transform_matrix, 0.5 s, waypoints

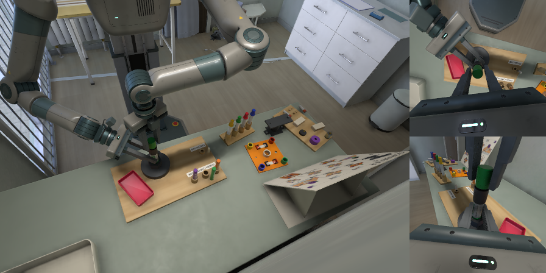R 522 -67 93, 50 77 -41, 84 -54 0, 25. L 519 -70 184, 0 0 -100, -40 91 0, 39. Base. Camera 992 -122 847, -53 29 -80, 39 92 8
right matrix: 0.224 0.839 0.497 0.522 0.339 -0.545 0.767 -0.067 0.914 -0.003 -0.406 0.093; gripper: 0.025
left matrix: -0.915 -0.404 0.004 0.519 -0.404 0.915 0.004 -0.070 -0.005 0.003 -1.000 0.184; gripper: 0.039
base: 0.000 0.000 0.000

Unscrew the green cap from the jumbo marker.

right matrix: 0.225 0.838 0.498 0.521 0.338 -0.546 0.766 -0.067 0.914 -0.004 -0.406 0.093; gripper: 0.000
left matrix: -0.972 -0.234 0.002 0.519 -0.234 0.972 0.006 -0.070 -0.003 0.005 -1.000 0.184; gripper: 0.000
